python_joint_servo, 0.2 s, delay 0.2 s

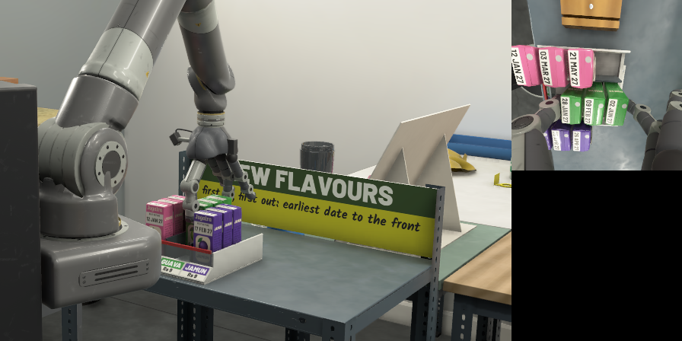R joints -21 35 17 96 -29 59 9, 539 320 120, 1 0 -100, 95 32 1, 103, tips 0 -68 176, 30 122 160, 0 58 179, -30 117 163. Torso joints 884. Base. Camera -526 -1129 560, 62 76 -20, 78 -63 3
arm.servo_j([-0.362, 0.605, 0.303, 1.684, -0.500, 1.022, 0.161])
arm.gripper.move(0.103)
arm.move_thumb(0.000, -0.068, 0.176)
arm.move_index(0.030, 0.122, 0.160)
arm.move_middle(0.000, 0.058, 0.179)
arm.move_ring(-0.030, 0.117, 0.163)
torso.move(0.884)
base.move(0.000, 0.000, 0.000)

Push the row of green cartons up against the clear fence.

arm.servo_j([-0.361, 0.600, 0.304, 1.684, -0.499, 1.027, 0.158])
arm.gripper.move(0.083)
arm.move_thumb(0.000, -0.051, 0.176)
arm.move_index(0.030, 0.108, 0.170)
arm.move_middle(0.000, 0.039, 0.177)
arm.move_ring(-0.030, 0.109, 0.169)
